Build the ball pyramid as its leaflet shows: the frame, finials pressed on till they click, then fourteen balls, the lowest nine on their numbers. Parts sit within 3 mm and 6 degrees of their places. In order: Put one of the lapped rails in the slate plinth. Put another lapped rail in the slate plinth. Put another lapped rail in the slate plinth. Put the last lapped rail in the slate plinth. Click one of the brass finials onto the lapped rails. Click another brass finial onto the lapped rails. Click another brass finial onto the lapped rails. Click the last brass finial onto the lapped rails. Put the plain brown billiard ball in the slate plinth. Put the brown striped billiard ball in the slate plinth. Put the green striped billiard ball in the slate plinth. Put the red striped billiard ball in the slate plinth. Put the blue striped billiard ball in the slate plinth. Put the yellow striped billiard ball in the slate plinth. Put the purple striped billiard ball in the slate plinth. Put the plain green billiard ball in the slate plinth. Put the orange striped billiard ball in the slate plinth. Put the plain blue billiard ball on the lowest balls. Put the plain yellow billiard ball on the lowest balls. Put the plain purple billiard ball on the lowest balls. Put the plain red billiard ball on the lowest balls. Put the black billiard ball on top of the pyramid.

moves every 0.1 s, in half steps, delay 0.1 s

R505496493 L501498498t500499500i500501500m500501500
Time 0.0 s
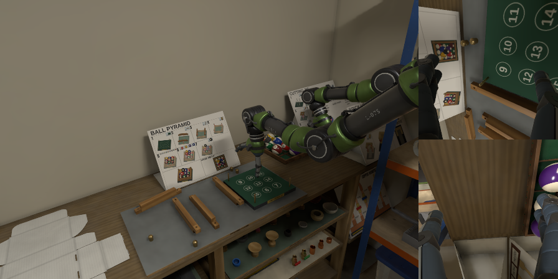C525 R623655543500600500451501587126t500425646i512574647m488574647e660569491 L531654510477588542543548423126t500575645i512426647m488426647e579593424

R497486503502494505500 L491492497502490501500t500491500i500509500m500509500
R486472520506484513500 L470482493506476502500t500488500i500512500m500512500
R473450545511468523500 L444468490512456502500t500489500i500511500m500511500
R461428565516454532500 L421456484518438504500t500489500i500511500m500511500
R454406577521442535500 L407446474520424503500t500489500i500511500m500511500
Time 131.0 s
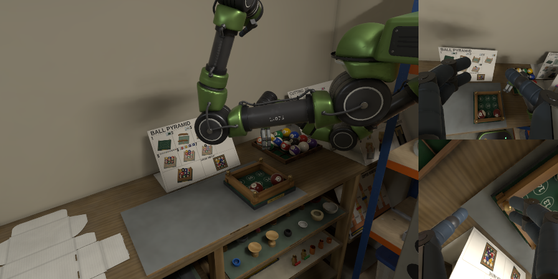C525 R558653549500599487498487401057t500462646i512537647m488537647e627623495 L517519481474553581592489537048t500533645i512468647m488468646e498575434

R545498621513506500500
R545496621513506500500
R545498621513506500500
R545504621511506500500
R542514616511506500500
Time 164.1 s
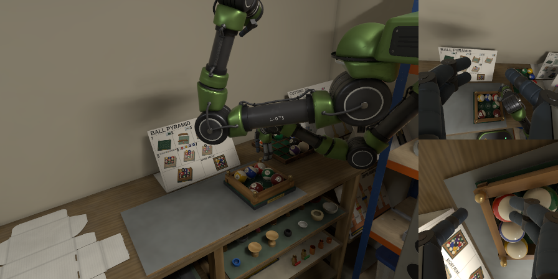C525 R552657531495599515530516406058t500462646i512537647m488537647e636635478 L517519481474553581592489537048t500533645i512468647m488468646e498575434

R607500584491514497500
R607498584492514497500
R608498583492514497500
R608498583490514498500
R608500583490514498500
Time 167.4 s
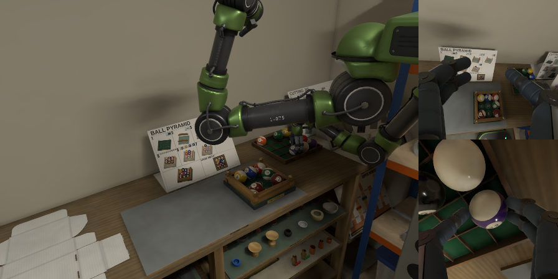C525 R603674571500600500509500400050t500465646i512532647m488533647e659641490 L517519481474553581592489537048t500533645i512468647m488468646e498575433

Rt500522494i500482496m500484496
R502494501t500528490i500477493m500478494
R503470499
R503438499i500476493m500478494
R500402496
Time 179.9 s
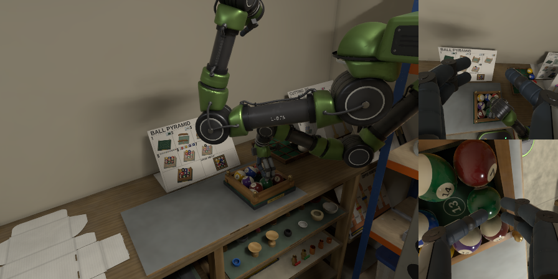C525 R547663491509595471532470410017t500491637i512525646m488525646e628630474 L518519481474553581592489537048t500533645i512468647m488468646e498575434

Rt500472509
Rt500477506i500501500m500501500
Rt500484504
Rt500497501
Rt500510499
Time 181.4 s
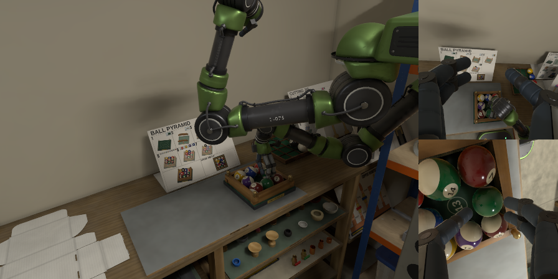C525 R548659494510596473532471410047t500467646i512532647m488532647e628630474 L517519481474553581592489537048t500533645i512468647m488468646e498575434

R521490621515500506500
R523496628517500506500
R524498631517500506500
R525498629517500506500
R525498629517500506500
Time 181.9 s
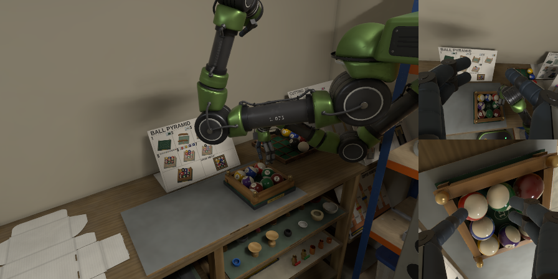C525 R552657521506598483533482407057t500462646i512537647m488536647e630629482 L517519481474553581592489537048t500533645i512468647m488468646e498575434

R525500629517500506500
R525500629518500504500
R525500629518500504500
R522498630517500506500
R524498631517500506500
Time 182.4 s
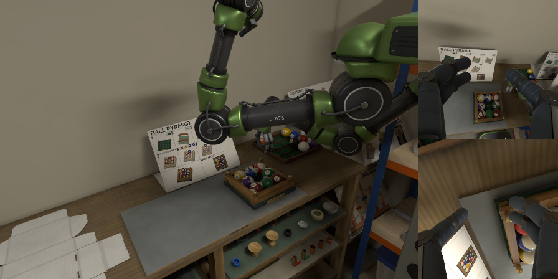C525 R556658550502600495534495406057t500462646i512537647m488537647e632627492 L517519481474553581592489537048t500533645i512468647m488468646e498575434

R525500629517500506500
R525500629519500507500
R523500628519500507500
R523500628517500506500
R523500628516500508500
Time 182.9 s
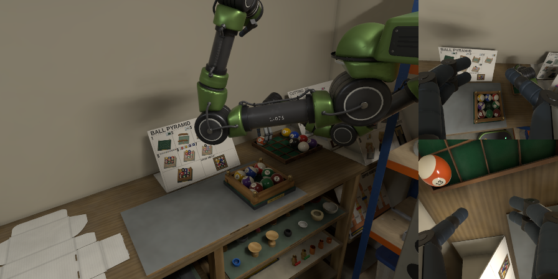C525 R561658580498600508534508406057t500462646i512537647m488537647e633623503 L517519481474553581592489537048t500533645i512468647m488468646e498575433

R524506624516500508500
R521528604515500506500
R516552578511500504500
R509564544
R506560517
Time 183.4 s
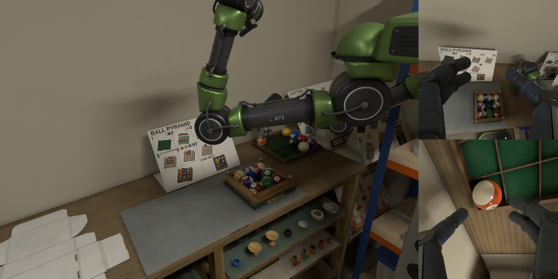C525 R564664604494598517533518407057t500462646i512537647m488537647e633615514 L517519481474553581592489537048t500533645i512468647m488468646e498575433

R502540501
hold
hold
R503498497502500501500
hold
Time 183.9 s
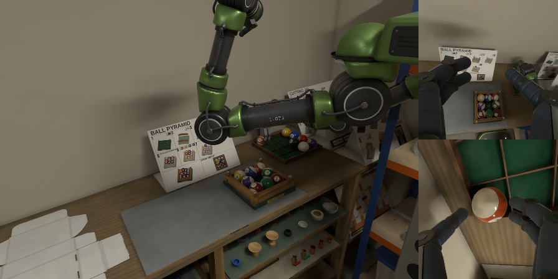C525 R564671605494598518533519408057t500462646i512537647m488537647e633614515 L517519481474553581592489537048t500533645i512468647m488468646e498575433

hold
R503498499
R503494499
R503470499
R503446499
R502450501
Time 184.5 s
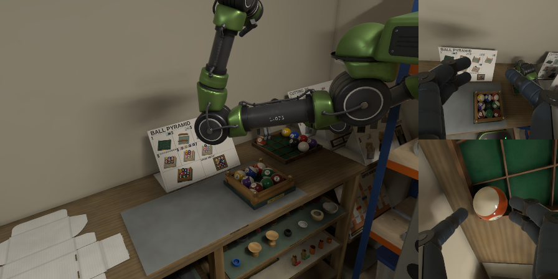C525 R564668605493598519533520408057t500462646i512537647m488537647e634615515 L517519481474553581592489537048t500533645i512468647m488468646e498575433

R501472503502500501500
R499510502
R502534501
R503534499
hold
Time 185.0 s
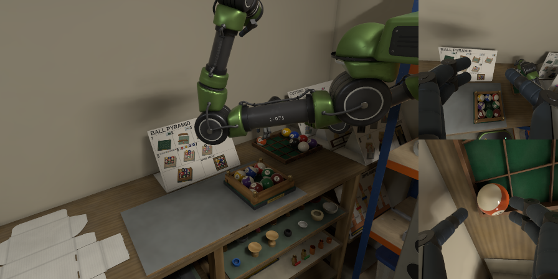C525 R564667606493598519533520408057t500462646i512537647m488537647e633614515 L517519481474553581592489537048t500533645i512468647m488468646e498575433

hold
hold
R503498497
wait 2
R503512499
R503524499
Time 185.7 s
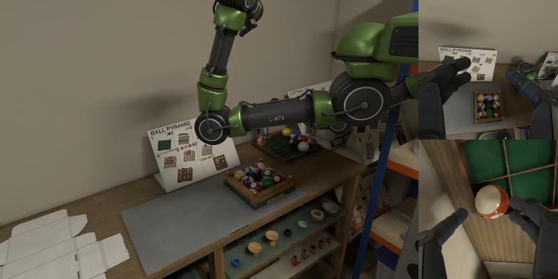C525 R564668605493598520533521408057t500462646i512537647m488537647e633614515 L517519481474553581592489537048t500533645i512468647m488468646e498575433

R505530498
R505526498
R505518498
hold
hold
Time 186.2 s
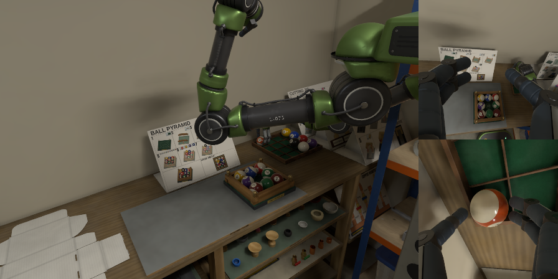C525 R564674605493598519533521408057t500462646i512537647m488537647e633614515 L517519481474553581592489537048t500533645i512468647m488468646e498575433

R503498499
hold
Rt500504500i500496500m500496500
Rt500505500i500495500m500495500
Rt500505500i500495500m500495500
Rt500502500i500495500m500495500
Rt500506498i500496499
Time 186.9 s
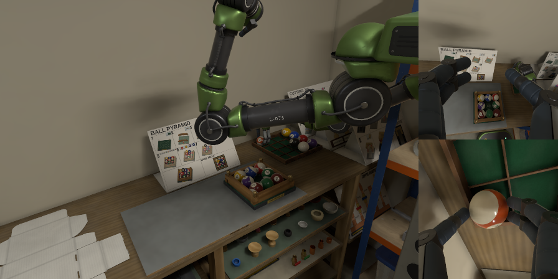C525 R564674605493598519533521408051t500466646i512533647m488533647e633614515 L517519481474553581592489537048t500533645i512468647m488468646e498575433

Rt500517496i500489498m500489498
Rt500526491i500481495m500481495
Rt500527491i500479494m500479494
R503494499t500527491i500477494m500477494
R503470499t500526492
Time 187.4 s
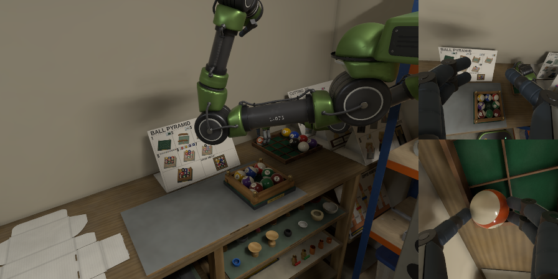C525 R564674605493598520533521408046t500469644i512533647m488533647e633614515 L517519481474553581592489537048t500533645i512468647m488468646e498575433

R503438497
R504404495
R501386485498502499500
R491396454494506498500
R483420419491512495500
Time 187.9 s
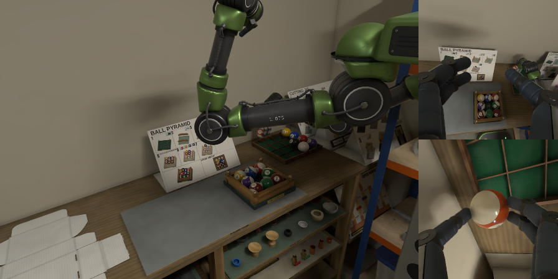C525 R564658604493598519532520408046t500469644i512533647m488533647e634615514 L517519481474553581592489537048t500533645i512468647m488468646e498575433

R475456388488518491500
R471478376486520491500
R469494369486520491500
R471498370486520491500
R472498368485522490500
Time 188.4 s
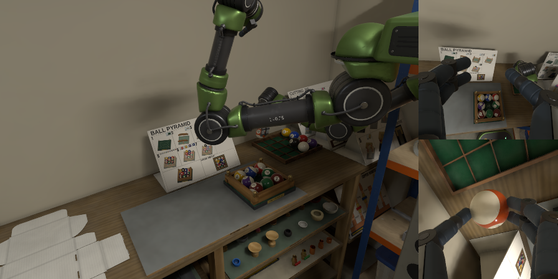C525 R558651579501599511521511403046t500469644i512533647m488533647e629618506 L517519481474553581592489537048t500533645i512468647m488468646e498575433

R472498368485522490500
R472498368484522492500
R472498368484520492500
R472498368484520492500
R469498369484520492500
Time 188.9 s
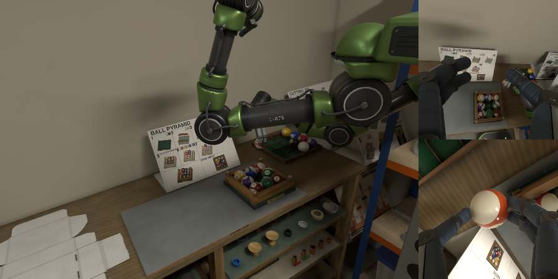C525 R552651550508600499506499400046t500469644i512533647m488533647e623619495 L517519481474553581592489537048t500533645i512468647m488468646e498575434

R471498370483520494500
R471498370483520494500
R472498368482520496500
R471500370482520496500
R475516378484518496500
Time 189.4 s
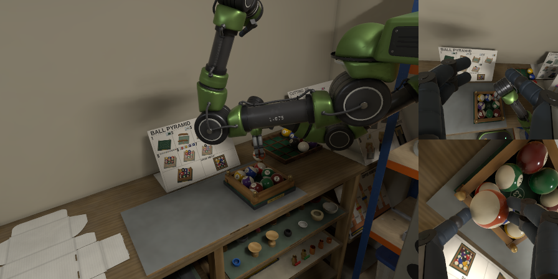C525 R545651521511598485490486401046t500469644i512533647m488533647e617617486 L517519481474553581592489537048t500533645i512468647m488468646e498575434

R477534389486516497500
R487554427490510498500
R494562464494506498500
R502558490
R503546499
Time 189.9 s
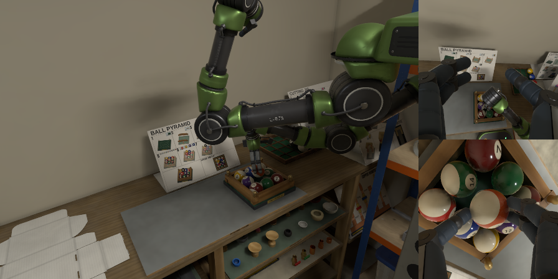C525 R541661503512597477481479404046t500469644i512533647m488533647e614616479 L517519480474553581592489537048t500533645i512468647m488468646e498575434

R504538500
R504532500
R504520500
R503508499
hold
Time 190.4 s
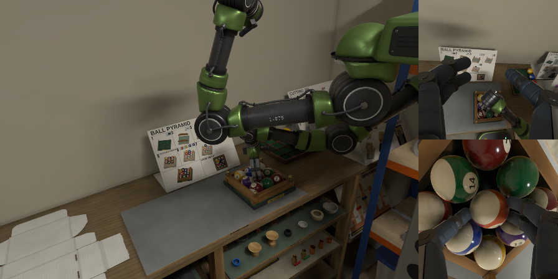C525 R541668503512597477481479404046t500469644i512532646m488533647e615617478 L517519481474553581592489537048t500533645i512468647m488468646e498575434

hold
hold
Rt500515497i500486497m500485497
R503500499500498500500t500503500i500497500m500497500
Rt500499500i500501500m500501500
Rt500498499i500503500m500503500
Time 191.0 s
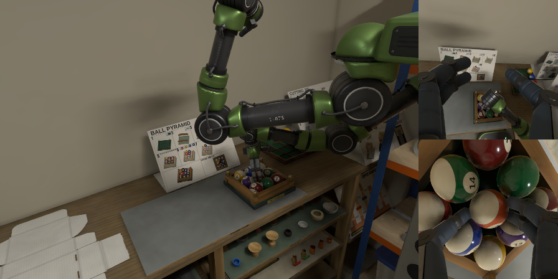C525 R541668503512596476481479404048t500467645i512532647m488533647e615617479 L517519481474553581592489537048t500533645i512468647m488468646e498575434

Rt500498499i500505500m500504500
Rt500498500m500504500
Rt500498500i500505500m500504500
R503496497i500506501m500504500
R503472497t500498500m500504500
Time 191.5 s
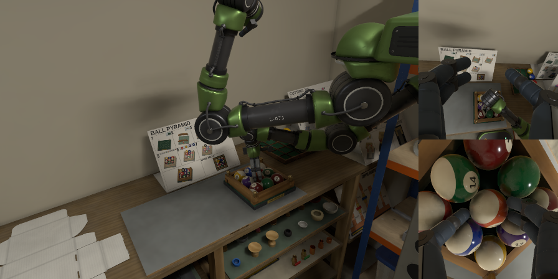C525 R541668503512596476481479404052t500465644i512533646m488535647e615617479 L517519481474553581592489537048t500533645i512468647m488468646e498575434

R508448503502500501500i500507501m500504500
R524438532504500500500m500502500
R547446564509502499500i500500499m500499500
R565466590511504498500t500499501i500498500
R573484602514504497500
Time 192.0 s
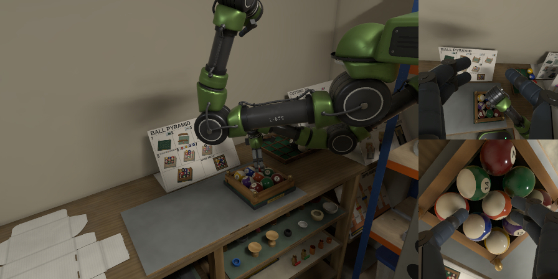C525 R545659510512597480481482403058t500463644i512539647m488538647e616618480 L517519480474553581592489537048t500533645i512468647m488468646e498575434

R574496606514504497500
R574498606514504497500i500499500
R574498606514504497500
R576498607515504495500
R574498606517504495500
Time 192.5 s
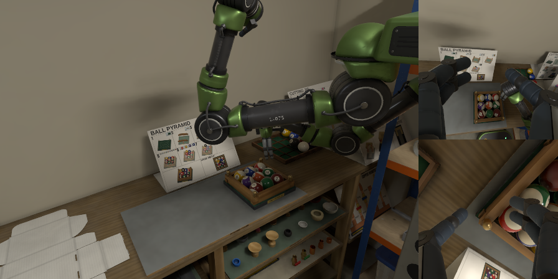C525 R561658534513599489477492403058t500462645i512537647m488538647e625624487 L517519481474553581592489537048t500533645i512468647m488468646e498575434

R576500607517504495500
R576500607517504495500
R574498606514504497500
R574498604514504497500
R574500604514504497500
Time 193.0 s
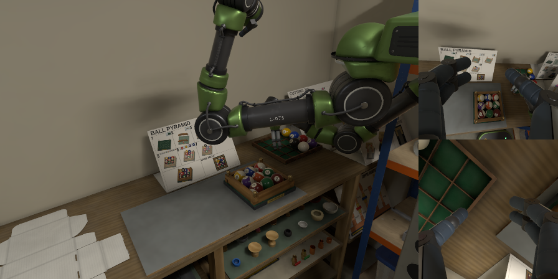C525 R577658558516599500474504404058t500462645i512537647m488538647e632627495 L517519481474553581592489537048t500533645i512468647m488468646e498575434

R576500605515504495500
R576500607515504495500
R574498606517504495500
R574498606517504495500
R574500604517504495500
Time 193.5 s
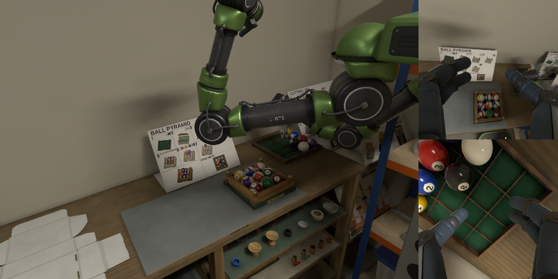C525 R591658580520598509472514405058t500462645i512537647m488538647e638627503 L517519481474553581592489537048t500533645i512468647m488468646e498575433

R574500606514504497500
R574500606514504497500
R573502604514502497500
R566520593514502497500
R555538576512502496500
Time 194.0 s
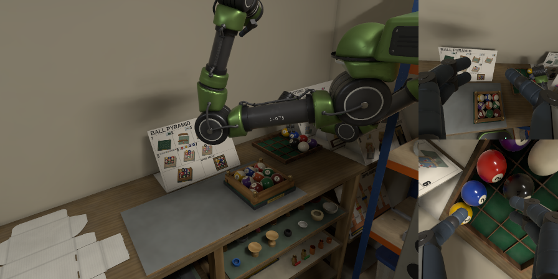C525 R609658607523595519469526408058t500462645i512537647m488538647e643624512 L517519481474553581592489537048t500533645i512468647m488468646e498575433

R536552547
R518554520
R505536504
R503518499502500501500
hold
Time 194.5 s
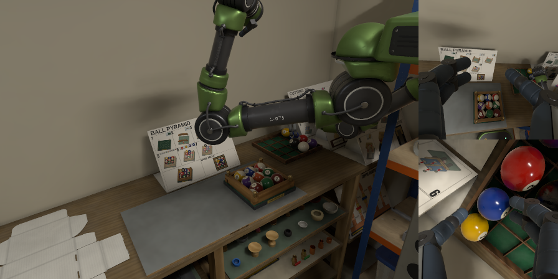C525 R614668615525594523469530410058t500462645i512537647m488537647e645622516 L517519481474553581592489537048t500533645i512468647m488468646e498575433

R503500497
hold
hold
hold
R503512499
R503524499
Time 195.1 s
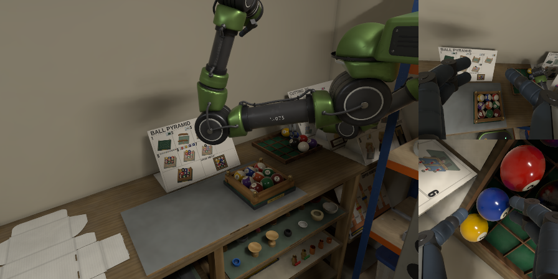C525 R614669615525594523469530410058t500462645i512537647m488537647e645622516 L517519481474553581592489537048t500533645i512468647m488468646e498575433

R503530499
R503528499
R503518499
R503508499
hold
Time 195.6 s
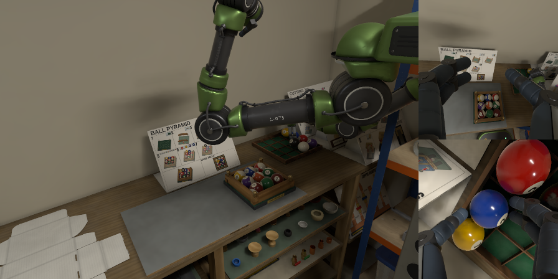C525 R614674615525594523469530410058t500462645i512537647m488537647e645622516 L517519481474553581592489537048t500533645i512468647m488468646e498575433

hold
Rt500504500i500496500m500496500
R503498499500498500500t500505500i500490500m500490500
Rt500505500i500495500m500494500
Rt500505500i500495500m500495500
Rt500506499i500497499m500497499
Rt500517496i500488497m500489497
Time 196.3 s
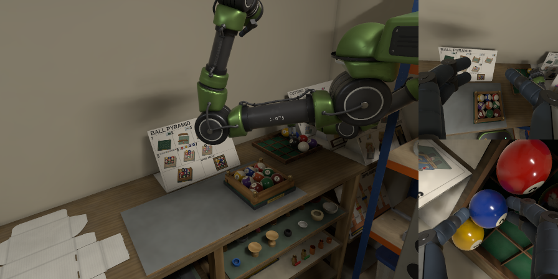C525 R614674615525594523470530410049t500466646i512532647m488533647e645622516 L517519481474553581592489537048t500533645i512468647m488468646e498575433

Rt500526492i500481495m500481495
R503494499t500527490i500479494m500479494
R503470499t500527491i500478494m500478494
R503440499m500477494
R503404499i500477494
R502382494
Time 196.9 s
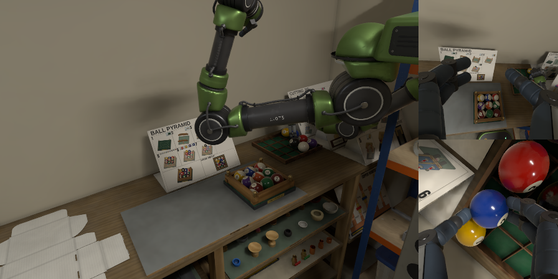C525 R614670615525594523470530410046t500469644i512532646m488532646e645622515 L517519481474553581592489537048t500533645i512468647m488468646e498575433

R491376479499498502500
R475390459497494503500
R455424430496490505500
R438460407493488506500
R431486393492488505500
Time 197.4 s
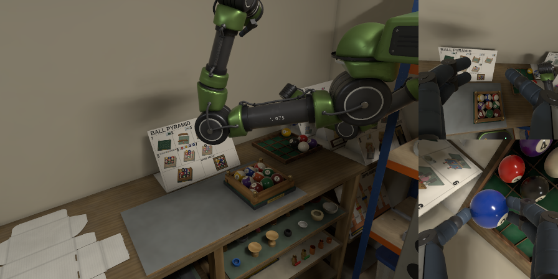C525 R610647609522595523472529408046t500469644i512532646m488532646e644623514 L517519481474553581592489537048t500533645i512468647m488468646e498575433

R428494388491488507500
R428498388491486507500
R426498388491486507500
R426500388489486507500
R426498388489488507500
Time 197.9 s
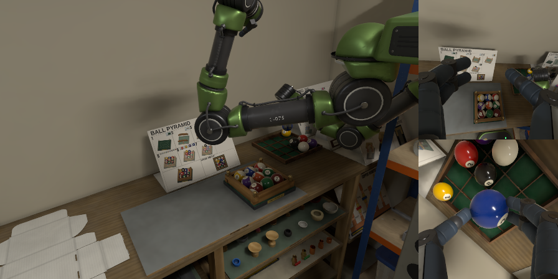C525 R594645585515597520481522404046t500469644i512532646m488532646e640628502 L517519481474553581592489537048t500533645i512468647m488468646e498575433

R428498388489488507500
R426498389491488507500
R426498389491486507500
R428498390492486505500
R428498390490486505500
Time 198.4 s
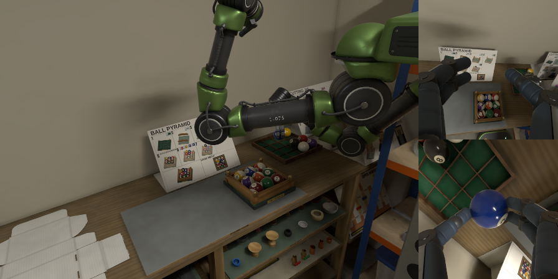C525 R576645560509599514489515402046t500469644i512532646m488532646e636630493 L517519481474553581592489537048t500533645i512468647m488468646e498575433

R428498390490488505500
R428496388489488507500
R428496388489488507500
R428496388489486507500
R428500390490486505500
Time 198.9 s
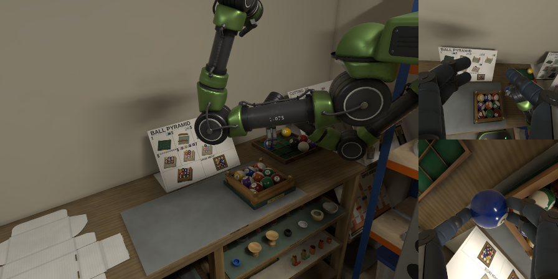C525 R560645535504600507499507400046t500469644i512532646m488532646e630629484 L517519481474553581592489537048t500533645i512468647m488468646e498575434

R431512393490488505500
R435528404490490505500
R458546433
R480558467497496503500
R497554490
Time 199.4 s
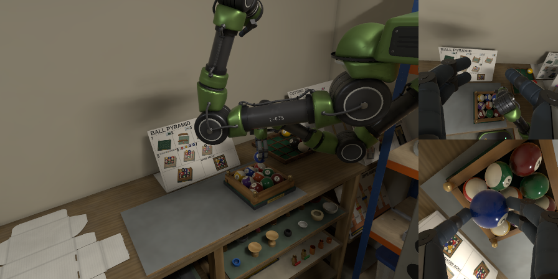C525 R545650513501600500507500400046t500469644i512532646m488532646e624626476 L517519481474553581592489537048t500533645i512468647m488468646e498575434

R503542499
R504522500
hold
hold
hold
